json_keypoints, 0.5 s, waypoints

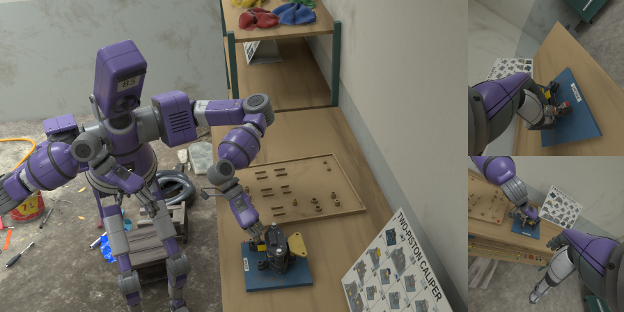R 481 -54 1089, 0 1 -100, 67 74 0, 96, tips 15 -12 123, 21 106 124, 4 106 125, -13 107 122. L 574 265 913, 8 40 -92, -99 11 -4, 11, tips 15 -28 124, 15 -65 125, 6 -44 70, -10 -41 62. Base. Camera 1690 -211 2014, -78 30 -55, 40 91 -7
{"right": {"points": [481.0, -55.1, 1209.0, 441.9, -97.3, 1088.8, 520.1, -11.6, 1089.3], "thumb": [15.0, -12.0, 123.1], "index": [21.1, 105.6, 124.2], "middle": [4.0, 106.3, 125.3], "ring": [-12.5, 106.7, 121.6]}, "left": {"points": [564.8, 217.3, 1023.0, 559.1, 266.5, 912.6, 589.9, 263.0, 913.8], "thumb": [15.3, -28.4, 124.3], "index": [15.4, -65.3, 125.4], "middle": [6.5, -43.5, 70.0], "ring": [-9.9, -40.9, 61.6]}, "base": [0.0, 0.0, 0.000]}

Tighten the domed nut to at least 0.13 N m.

{"right": {"points": [481.4, -55.3, 1209.2, 442.3, -97.3, 1088.9, 520.5, -11.6, 1089.5]}, "left": {"points": [588.7, 216.5, 1022.4, 560.7, 258.1, 912.2, 590.6, 270.0, 913.8], "thumb": [15.0, -27.5, 124.3], "index": [15.3, -65.0, 125.4], "middle": [6.5, -44.1, 73.4], "ring": [-9.9, -40.1, 65.4]}}
